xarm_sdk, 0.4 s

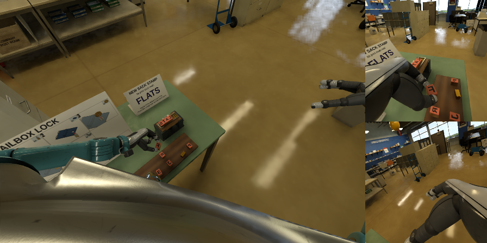R 492 -293 398, 33 79 -52, 91 -40 -4, 96, tips 15 -12 123, 21 106 124, 4 106 125. L 306 199 130, 4 -61 -79, -100 -8 1, 10, tips 15 -29 124, 15 -65 125, 6 -44 64. Base. Head 16 57. Camera 85 19 726, 52 15 -84, 27 -96 0
right.set_servo_cartesian([491.8, -292.7, 398.0, -175.5, -58.8, 62.3])
right.set_gripper_position(850)
right.move_thumb(15.0, -12.0, 123.1)
right.move_index(21.2, 105.6, 124.3)
right.move_middle(4.0, 106.3, 125.3)
left.set_servo_cartesian([306.0, 198.5, 129.6, 179.5, -37.8, -85.0])
left.set_gripper_position(91)
left.move_thumb(15.2, -28.9, 124.1)
left.move_index(15.1, -64.6, 125.0)
left.move_middle(6.5, -43.7, 64.3)
base.move(0.0, 0.0, 0.0)
head.move(15.7, 57.4)

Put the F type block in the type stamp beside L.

right.set_servo_cartesian([492.0, -292.9, 398.0, -175.6, -58.7, 62.3])
left.set_servo_cartesian([398.5, 193.2, 164.1, 180.3, -37.9, -59.3])
left.set_gripper_position(0)
left.move_thumb(16.1, -41.2, 121.0)
left.move_index(16.4, -52.5, 122.1)
left.move_middle(6.5, -44.7, 62.6)
base.move(-0.1, -0.1, 0.0)
head.move(15.8, 57.3)
